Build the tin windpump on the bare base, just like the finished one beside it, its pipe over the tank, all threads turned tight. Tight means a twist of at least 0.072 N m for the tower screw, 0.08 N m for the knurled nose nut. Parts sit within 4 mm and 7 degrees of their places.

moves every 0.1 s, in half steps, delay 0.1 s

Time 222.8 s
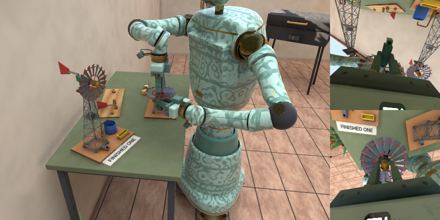C530 R498618497500600500495500600029e468568564 L495630498424502565435500424021e598606429

R500498502500378500500
R500498500500378500500
R500498500500378500500
R502498500500378500500
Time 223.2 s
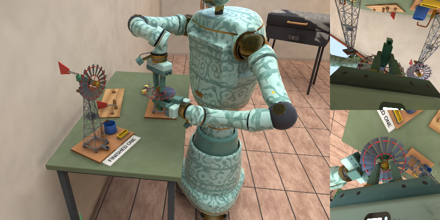C530 R498618497500600500419500559029e469563564 L494630498424502565435500424021e598606429

R500498500500378500500
R500498500500378500500
R502498500500378500500e502488502
R502500502500378500500
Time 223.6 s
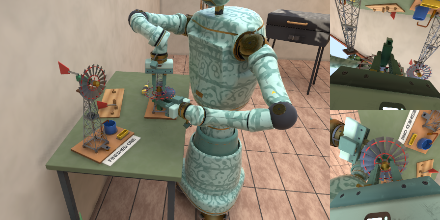C530 R498618497500600500403500474029e470559564 L495630498424502565435500424021e598606429

R500498500500378500500
R500498500502378500500
R500498500502378500500
R502498502500378500500
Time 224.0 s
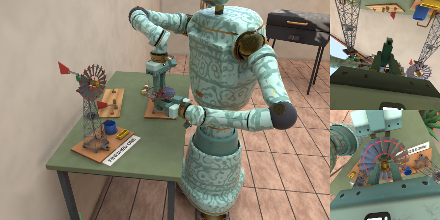C530 R498618497500600500459500409029e471555564 L495630498424502565435500424021e598606429

R502500502500376500500
R500498502500376500500
R500498500502378500500e502496500
R500498500500406500471
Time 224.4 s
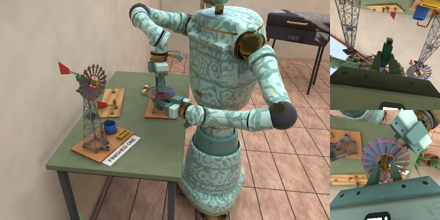C530 R498618497500600500546500411029e471553565 L495630498424502565435500424021e598606429

R502500500500452500500
hold
hold
R502498500500528500500
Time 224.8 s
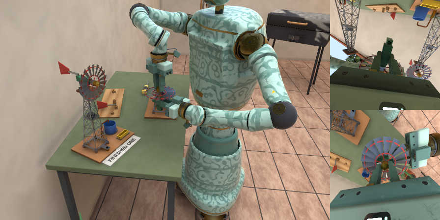C530 R498618497500600500572499430021e471553565 L495630498424502565435500424021e598606429

R502500500500574500500
R500500500500608500500
R500500502500620500500
R500500502498622500500
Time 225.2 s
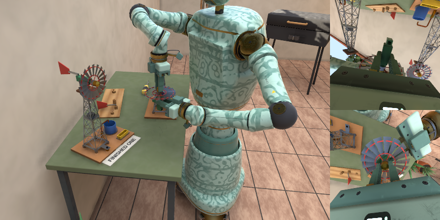C530 R498617497500600500523500403021e471554564 L495630498424502565435500424021e598606429

R502500502498622500500
R502500500498622500500
R502500500500624500500
R500500500500624500500
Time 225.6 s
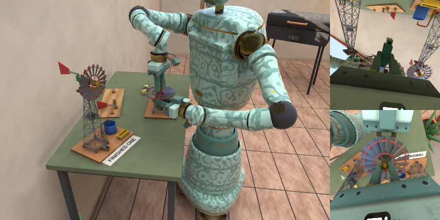C530 R498617497501600500439500421021e470557564 L495630498424502565435500424021e598606429

R500500500500622502500e494522501
R500502502498622502500
R500500500498622502500
R502500500500622502500
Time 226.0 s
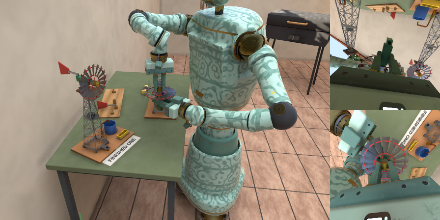C530 R498618497501600500400501498021e469561564 L494630498424502565435500424021e598607429

R502500500500622502500
R502502502500622500500
R500502502500622500500
R502502502500624500500e499530496
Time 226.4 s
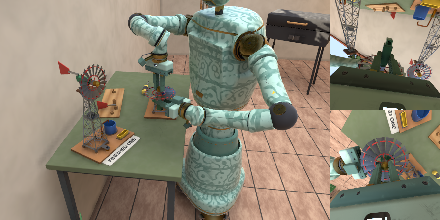C530 R498617497501600500435501576021e468565564 L495630498424502565435500424021e598606429

R502502500500624500500
R502502500500622500500
R502502502500622500500
R502502502500622500500
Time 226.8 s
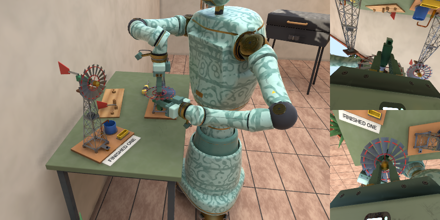C530 R498617497500600500519500598021e468571563 L495630498424502565435500424021e598606429

R502502500500622500500
R502502500500596500500
R502502500500548500500
hold
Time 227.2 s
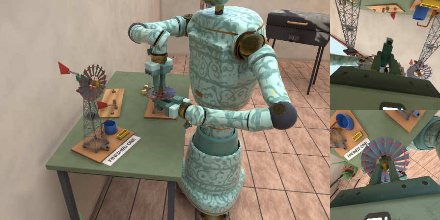C530 R498618497501600500581499559021e469575563 L495630498424502565435500424021e598606429

hold
R502500502500500502510
R502500500500500502508
R502500500
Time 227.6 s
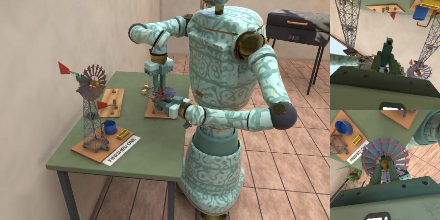C530 R498618497500600500582500557031e469575563 L495630498424502565435500424021e598606429

hold
R502500502500492500500e500506500
R500498502500452500500e500496500
R500498500500408498500
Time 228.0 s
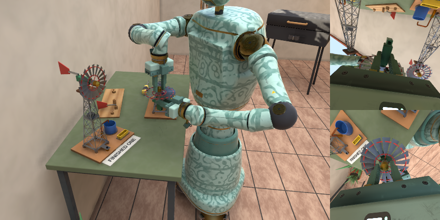C530 R498618497500600500579500562029e469575563 L495630498424502565435500424021e598606429

R500498500500386500500
R500498500500382500500
R502498502500380500500
R500498500500380500500
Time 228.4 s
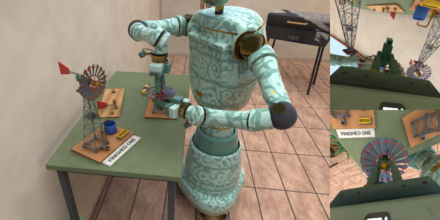C530 R498618497500600500509500600029e468569564 L495630498424502565435500424021e598606429

R500498500500382500500
R500498500500382500500e502480500
R502498502500382500500
R502498502500382500500
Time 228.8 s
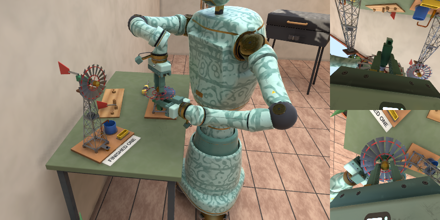C530 R498618497500600500430500571029e469564564 L495630498424502565435500424021e598606429

R500498500500382500500
R500498500500382500500
R500498500500382500500
R500498500500380500500e502490500
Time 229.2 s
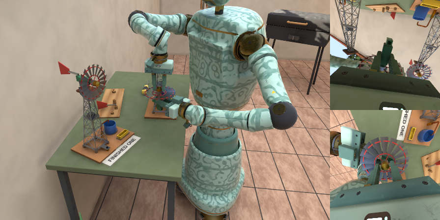C530 R498618497500600500400500493029e469559564 L495630498424502565435500424021e598606429

R500498500500380500500
R502500500502382500500
R502500502502382500500
R502498500500390500471
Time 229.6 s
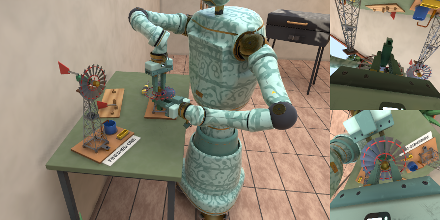C530 R498618497500600500440500420029e470556564 L495630498424502565435500424021e598606429

R500498502500430500500
R500498502500472500500
hold
R502498500500508500500
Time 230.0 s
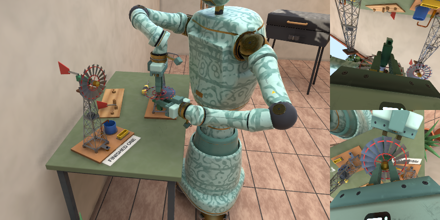C530 R498618497500600500479500402021e471555564 L494630498424502565435500424021e598606429

R502500500500546500500
R502500500500584500500
R500500502498604500500
R500500502498608500500e494518501
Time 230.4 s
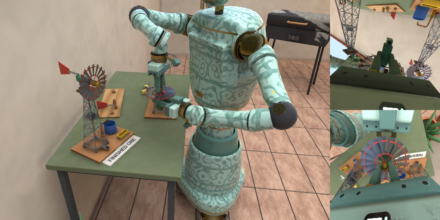C530 R498618497500600500442500418021e470556564 L495630498424502565435500424021e598606429

R500498502500608500500
R500498500500608500500
R502500500500608502500
R502500500500608502500
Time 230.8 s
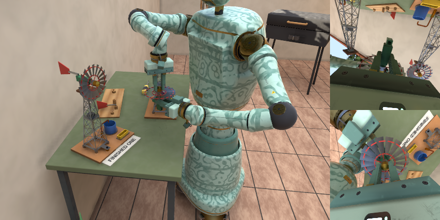C530 R498618497501600500401501483021e469560564 L495630498424502565434500424021e598606429

R502500502500608502500e496522499
R500500500500602502500
R500500500500566500500
R502500500500526500500
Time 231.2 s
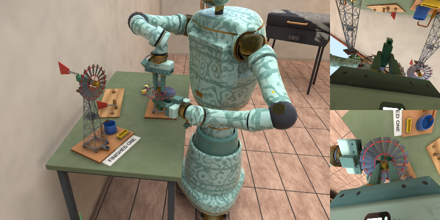C530 R498618497500600500415500553022e469563564 L495630498425502566434500425021e597606429

hold
R502498502
R500500502500506500500
R500500502500530500500
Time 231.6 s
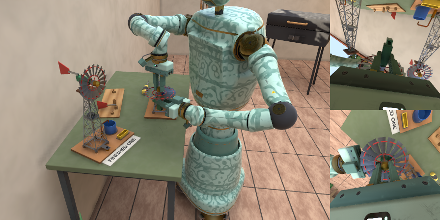C530 R498618497500600500418500557021e469564564 L495630498425502566434500425021e597606429

R500500500500556502500
R502500500500566502500
R502500502500562500500
R502500502500538500500
